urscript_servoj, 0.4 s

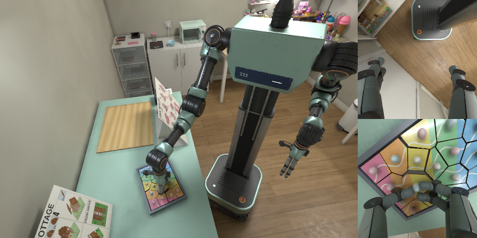R joints 32 2 50 2 -83 152, 576 -258 41, -1 0 -100, -89 -45 1, 5, tips 0 -14 129, 12 11 131, -12 6 129. L joints -46 7 135 6 -88 1, 174 243 85, 0 -3 -100, -100 7 0, 126, tips 0 75 145, 12 -74 147, -12 -74 147. Torso joints 869. Base. Camera 891 80 930, -60 -41 -69, -52 85 -5
servoj([0.5663, 0.0390, 0.8804, 0.0371, -1.4539, 2.6473]) # right
rq_move(245) # right
set_thumb([0.000, -0.014, 0.129]) # right
set_index([0.012, 0.011, 0.131]) # right
set_middle([-0.012, 0.006, 0.129]) # right
servoj([-0.8112, 0.1137, 2.3573, 0.1114, -1.5437, 0.0121]) # left
rq_move(0) # left
set_thumb([0.000, 0.075, 0.145]) # left
set_index([0.012, -0.074, 0.147]) # left
set_middle([-0.012, -0.074, 0.147]) # left
set_torso([0.869])
set_base([0.000, 0.000, 0.0000])

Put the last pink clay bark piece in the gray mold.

servoj([0.5718, 0.0387, 0.8439, 0.0368, -1.4213, 2.6458]) # right
rq_move(255) # right
set_thumb([0.000, -0.011, 0.128]) # right
set_index([0.012, 0.005, 0.129]) # right
servoj([-0.8120, 0.1139, 2.3576, 0.1116, -1.5429, 0.0124]) # left
set_base([0.000, 0.000, -0.0005])
